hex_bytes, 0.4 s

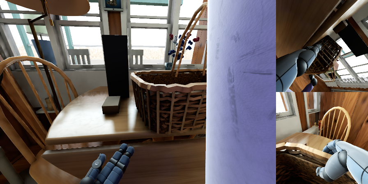R 442 83 426, -21 82 53, 96 9 24, 24, tips 13 27 104, 26 67 106, 7 67 106. L -61 145 103, 21 -85 48, -44 -52 -73, 26, tips 51 -88 63, 26 -130 85, 7 -130 85. Head -50 20. Camera 232, 0 34 94, 100 0 0

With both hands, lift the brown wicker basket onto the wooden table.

7FC80080D8017EC8168EA7F16328B480097782F7F39477F48007FF800800800800B15800800800800800800800800800800800
